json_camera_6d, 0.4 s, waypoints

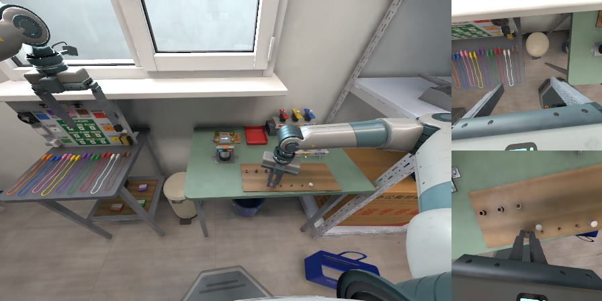R 200 146 656, -1 71 71, 95 23 -22, 15. L -460 -97 521, 0 71 71, 99 -8 9, 128. Base. Camera 592, 0 -71 -71
{"right": {"position": [0.200, 0.146, 0.656], "rotation": [0.315, -0.670, 0.672, 0.949, 0.227, -0.218], "gripper": 0.015}, "left": {"position": [-0.460, -0.097, 0.521], "rotation": [-0.120, -0.701, 0.703, 0.993, -0.083, 0.086], "gripper": 0.128}, "base": [0.000, 0.000, 0.000]}

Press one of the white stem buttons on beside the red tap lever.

{"right": {"position": [0.203, 0.136, 0.652], "rotation": [0.318, -0.669, 0.672, 0.948, 0.229, -0.221], "gripper": 0.000}, "left": {"position": [-0.460, -0.097, 0.521], "rotation": [-0.120, -0.701, 0.704, 0.993, -0.084, 0.085], "gripper": 0.128}, "base": [0.000, 0.000, 0.000]}
